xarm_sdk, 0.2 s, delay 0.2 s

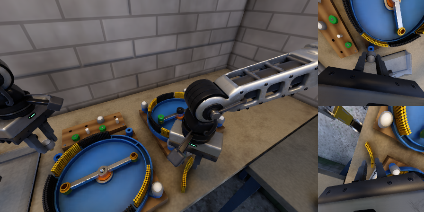R 299 -138 92, 0 0 -100, 59 81 0, 24. L 411 242 130, 0 0 -100, -95 31 0, 28. Base. Camera 124 -17 446, 76 -16 -63, -20 -98 0
right.set_servo_cartesian([299.4, -138.1, 92.5, -179.8, 0.0, 143.6])
right.set_gripper_position(187)
left.set_servo_cartesian([410.9, 242.0, 129.7, -179.9, -0.2, -108.2])
left.set_gripper_position(218)
base.move(0.0, 0.0, 0.0)

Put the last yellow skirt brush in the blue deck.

right.set_servo_cartesian([299.2, -136.6, 40.2, -180.2, -0.2, 143.6])
left.set_servo_cartesian([411.4, 241.6, 87.8, -180.0, -0.2, -108.2])
left.set_gripper_position(0)
